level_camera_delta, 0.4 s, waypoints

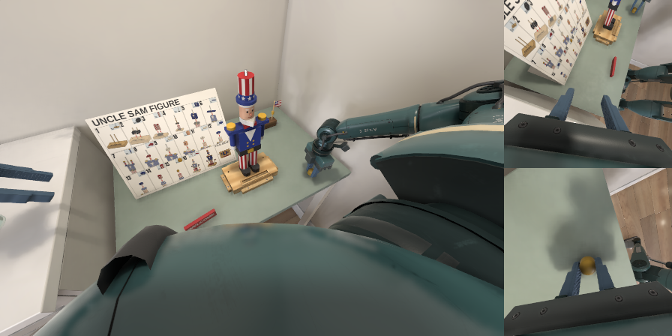R 246 552 419, 1 100 -1, 30 -1 -95, 26. L -426 292 184, 44 82 35, 62 1 -79, 51. Base. Head -29 52. Camera 575, 0 78 62, 100 0 0

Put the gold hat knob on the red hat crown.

R475342499500488500474 L500500500 B500500500
